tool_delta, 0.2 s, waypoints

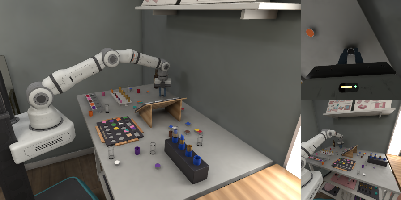R 90 548 1348, 1 99 14, 100 0 -9, 21. Base. Camera 567, 0 40 92, 100 -1 0

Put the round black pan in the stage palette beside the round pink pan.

R463472445500500500497 B500500499
